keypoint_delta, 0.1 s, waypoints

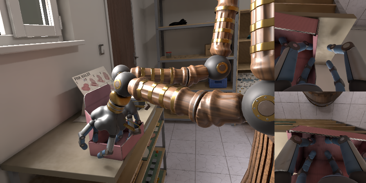R -93 432 883, -5 100 0, -86 -4 -51, 51, tips 0 -35 178, 36 -1 179, 0 36 179, -36 0 179. L -186 387 726, -49 85 19, 41 42 -81, 59, tips 0 45 179, 47 3 178, 7 -33 178, -46 0 179. Base. Camera 454, -2 25 97, 100 8 0

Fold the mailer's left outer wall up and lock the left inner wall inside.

R503508503501502507486498497t500491503i502500501m500501500r500500500 L493478510525506492523522488t500496499i495497499m493501499r507500498 B500500500
